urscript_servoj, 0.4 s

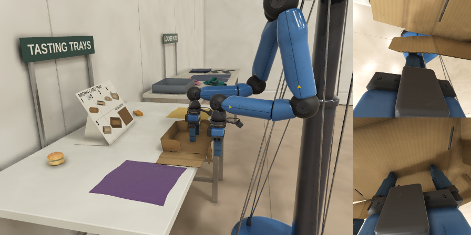R joints -23 7 84 0 -91 21, 446 -58 15, 0 0 -100, 5 -100 0, 94. L joints -11 -23 116 0 -93 14, 287 175 31, 0 0 -100, 5 -100 0, 0. Torso joints 781. Base. Camera 114 1313 531, 28 -92 -28, -96 -29 -2
servoj([-0.4044, 0.1249, 1.4608, 0.0002, -1.5863, 0.3583]) # right
rq_move(0) # right
servoj([-0.1901, -0.3981, 2.0165, 0.0005, -1.6198, 0.2380]) # left
rq_move(255) # left
set_torso([0.781])
set_base([0.000, 0.000, 0.0000])

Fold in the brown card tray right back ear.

servoj([-0.4025, 0.1302, 1.4183, 0.0044, -1.5534, 0.3553]) # right
servoj([-0.1479, -0.3651, 1.9904, 0.0017, -1.6283, 0.1956]) # left
set_torso([0.780])
